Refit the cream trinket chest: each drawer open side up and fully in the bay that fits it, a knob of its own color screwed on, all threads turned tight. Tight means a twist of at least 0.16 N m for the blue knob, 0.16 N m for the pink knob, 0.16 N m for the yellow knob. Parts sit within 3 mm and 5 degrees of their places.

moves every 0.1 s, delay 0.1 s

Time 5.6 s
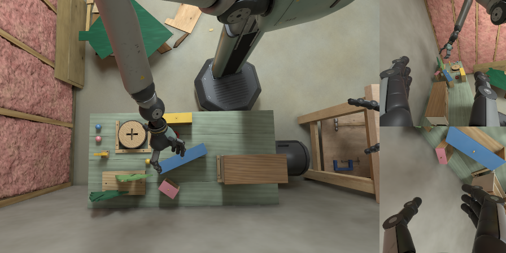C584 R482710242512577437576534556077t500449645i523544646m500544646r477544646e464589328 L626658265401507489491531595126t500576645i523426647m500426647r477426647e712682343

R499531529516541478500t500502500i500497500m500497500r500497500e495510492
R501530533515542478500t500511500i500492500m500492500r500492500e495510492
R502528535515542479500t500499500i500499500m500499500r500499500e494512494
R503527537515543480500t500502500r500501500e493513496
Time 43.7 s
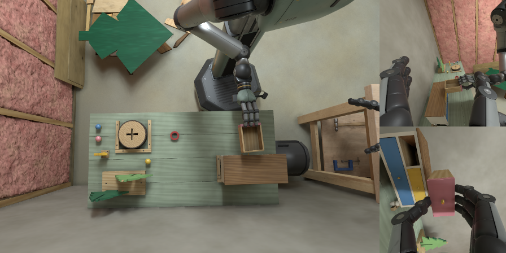C584 R569740278507498400499400502043t500469644i523530646m500530646r477530646e505716383 L627658265401507489491531595126t500576645i523426647m500426647r477426647e712682343

R536534514502501500500
R528531509501502500500
R520527505500503500500
R510519500499503500500
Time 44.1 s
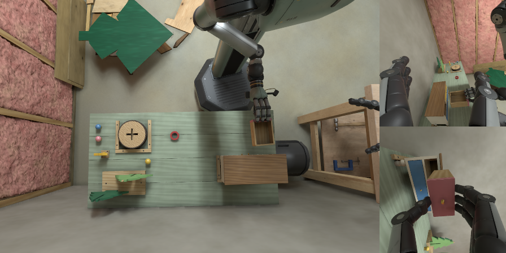C584 R583753283505500400500400500043t500469644i523530646m500530646r477530646e519719385 L627658265401507489491531595126t500576645i523426647m500426647r477426647e712682343

R504513498499502500500
R500506499
hold
hold
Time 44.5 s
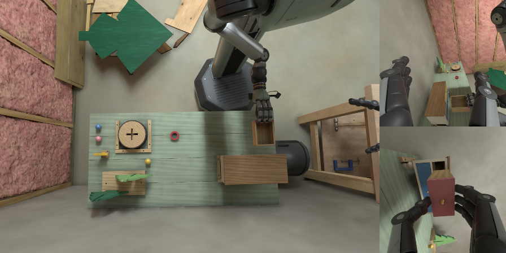C584 R587759282502498400500400502043t500469644i523530646m500530646r477530646e528720384 L627658265401507489491531595126t500576645i523426647m500426647r477426647e712682343

hold
hold
R497500500
hold
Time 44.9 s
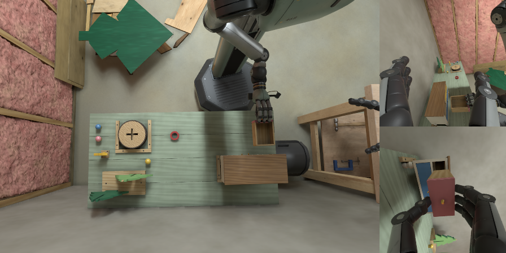C584 R586759282502499400500400501043t500469644i523530646m500530646r477530646e528720384 L627658265401507489491531595126t500576645i523426647m500426647r477426647e712682343

hold
hold
R503501498499496499500
R506503495499492499500
R507504490499491500500
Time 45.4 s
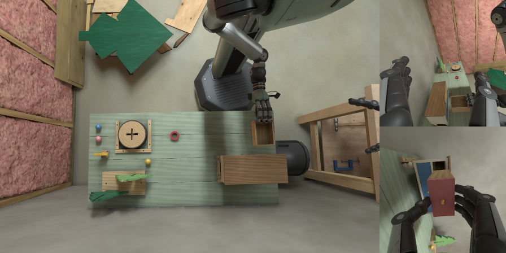C584 R587759281506498400499400502043t500469644i523530646m500530646r477530646e525721382 L627658265401507489491531595126t500576645i523426647m500426647r477426647e712682343

R506503486500492500500
R503501486500495500500
R500500489
R500499490
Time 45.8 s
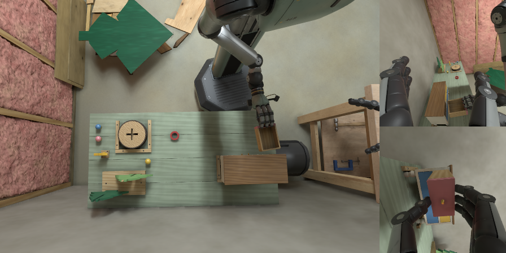C584 R590761276515498401499400502043t500469644i523530646m500530646r477530646e522722377 L627658265401507489491531595126t500576645i523426647m500426647r477426647e712682343

R500499491
R497499493500501500500
R495499494
R497499495500503500500
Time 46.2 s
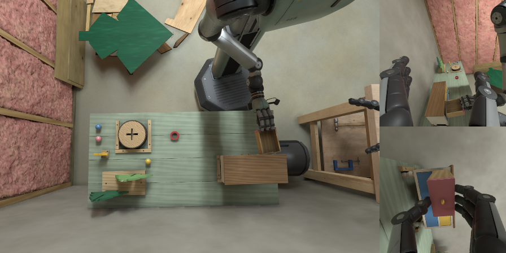C584 R589761272514498401499400502043t500469644i523530646m500530646r477530646e523723375 L627658265401507489491531595126t500576645i523426647m500426647r477426647e712682343

R501499495500505500500
R506499496500506499500
R508499497499507499500
R505499499
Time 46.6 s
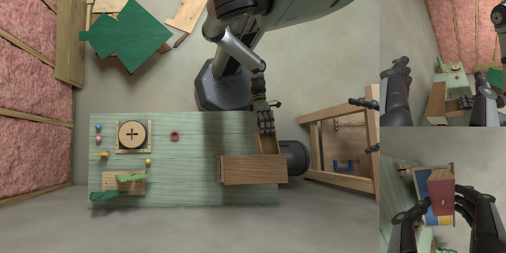C584 R591761270508498400499400502043t500469644i523530646m500530646r477530647e531723374 L627658265401507489491531595126t500576645i523426647m500426647r477426647e712682343

R501499500500502500500
Rt500524493i500485496r500485496
hold
R499499499t500525492i500486497m500486497r500486497
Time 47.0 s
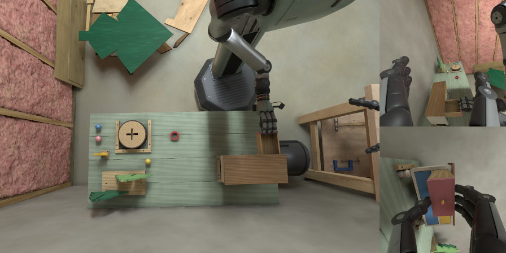C584 R592761269504498400499400502043t500469644i523530646m500530646r477530647e533723374 L627658265401507489491531595126t500576645i523426647m500426647r477426647e712682343

R502499491500502500500
R504499482500503500500
R503499476500503500500
R501499472t500520495i500490498m500490498r500490498
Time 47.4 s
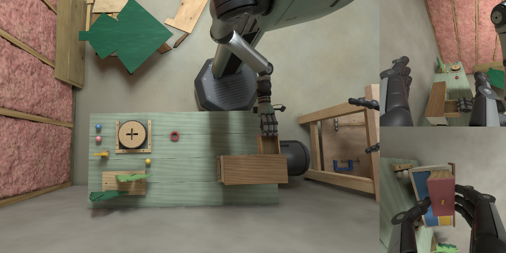C584 R593761264502498400500400502043t500469644i523530646m500530646r477530647e538724370 L627658265401507489491531595126t500576645i523426647m500426647r477426647e712682343

R500498470t500507498i500496499m500497499r500497499
R499498470t500499500i500501500m500501500r500501500
R499498475
R499499479i500501500m500501500r500501500
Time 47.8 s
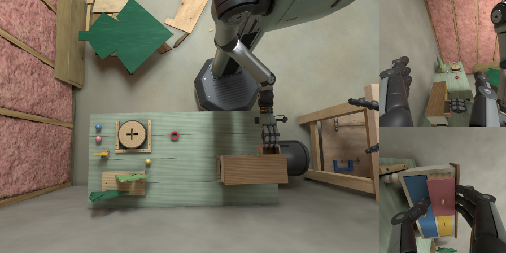C584 R594761252501498400499400502045t500468645i523530647m500531647r477531647e540725364 L627658265401507489491531595126t500576645i523426647m500426647r477426647e712682343

R499499489t500499500i500501500m500501500r500501500
Rt500498500i500503500m500503500r500503500
Rt500494500i500506500m500506500r500507500
R499499500t500494500i500507500m500507500r500507500
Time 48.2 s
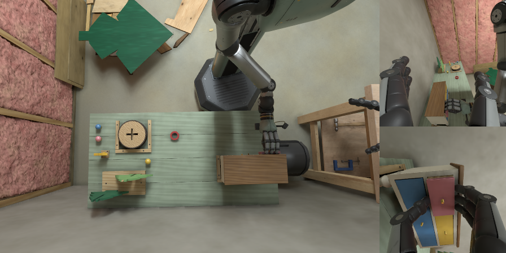C584 R594761246501498400499400502049t500465645i523532646m500532647r477532647e541726360 L627658265401507489491531595126t500576645i523426647m500426647r477426647e712682343

Ri500508500m500507500r500507500
R499498501t500498500i500507500m500507500r500507500
R499498504
R498500509t500501500i500503500m500502500r500502500
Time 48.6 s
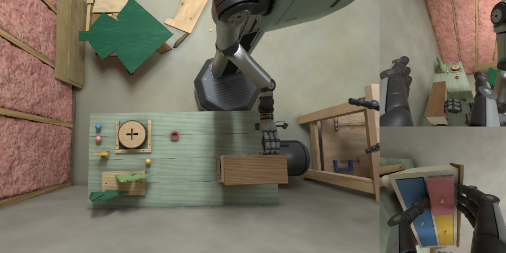C584 R594760247501498400499400502060t500461645i523539646m500539646r477539647e541726360 L627658265401507489491531595126t500576645i523426647m500426647r477426647e712682343

R498502514i500498500m500498500r500498500
R499504515501500500500m500497500r500497500
R500508510504500500500
R500512504505500500500i500498500
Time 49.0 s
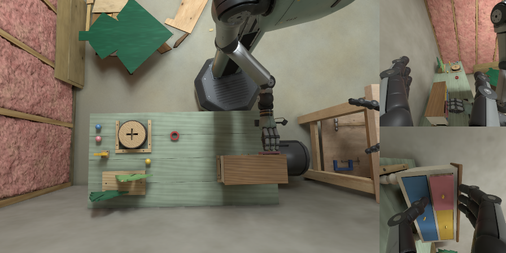C584 R594762252501500400500400500059t500461645i523538646m500538646r477538647e541725364 L627658265401507489491531595126t500576645i523426647m500426647r477426647e712682343

R500510496504500500500
R500506491503500500500
R499502489
R498500489
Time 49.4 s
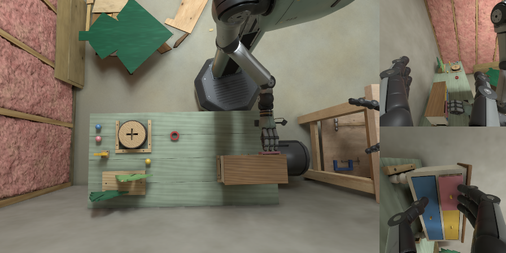C584 R594766250501505400500400495058t500461645i523537646m500537646r477537647e542725362 L627658265401507489491531595126t500576645i523426647m500426647r477426647e712682343

R499499490
R499499493
hold
hold
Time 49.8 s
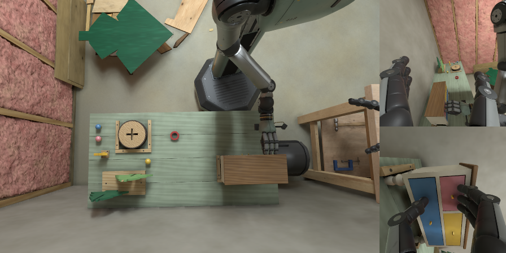C584 R594766246501505400500400495058t500461645i523537646m500537646r477537646e542726360 L627658265401507489491531595126t500576645i523426647m500426647r477426647e712682343

hold
R498496505
R496493511501501501500
R493490516502501503500
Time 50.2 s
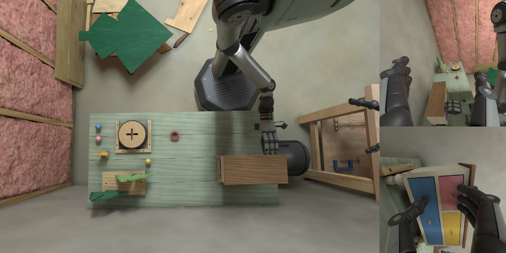C584 R594765248500506400500400494058t500461645i523537646m500537646r477537646e541725362 L627658265401507489491531595126t500576645i523426647m500426647r477426647e712682343

R487486518504501504500t500502500i500498500m500498500r500498500
R474481517507502507500t500505500i500495500m500495500r500495500
R463478514509502511500
R454477507512502513500t500505500i500495500m500495500r500495500e461496511
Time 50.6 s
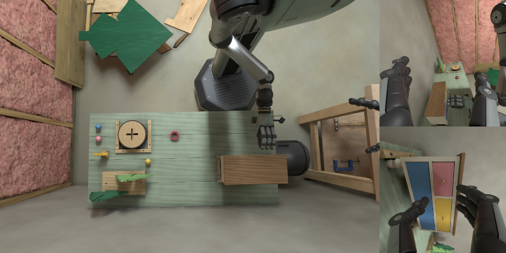C584 R584758255497516401511402484051t500464645i523533646m500534646r477534647e530725370 L627658265401507489491531595126t500576645i523426647m500426647r477426647e712682343

R447477501514503514500t500502500i500499500m500499500r500499500e463496506
R446478496514502515500t500511498i500495499m500495499r500495499
R447479492514502515500t500502500i500498500m500498500r500498500
R448482490514501514500t500508499i500496500m500496500r500495500
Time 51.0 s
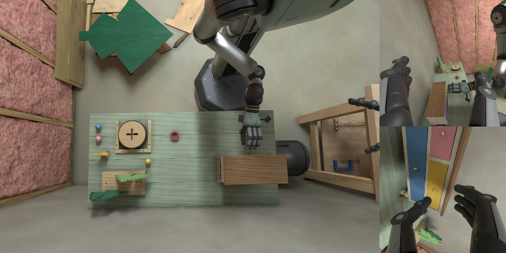C584 R563750254490533406529411465043t500470644i523530646m500530646r477530646e518723372 L627658265401507489491531595126t500576645i523426647m500426647r477426647e712682343

R448483489515500513500t500497501i500501501m500500501r500500501
R448485489516499514500
R447487488516499514500
R448490487516498514500t500498500r500501500e485500475
